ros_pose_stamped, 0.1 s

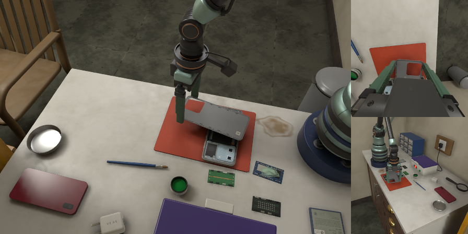R 248 -262 42, 0 0 -100, -84 -55 0, 75. Camera 504 103 582, -31 -52 -80, -86 51 0
pose: {position: {x: 0.2482, y: -0.2623, z: 0.0415}, orientation: {x: 0.880, y: -0.474, z: 0.003, w: 0.001}}
gripper: {position: 0.0755}

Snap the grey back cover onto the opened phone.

pose: {position: {x: 0.2426, y: -0.2352, z: 0.0314}, orientation: {x: 0.921, y: -0.390, z: 0.003, w: 0.001}}
gripper: {position: 0.0730}
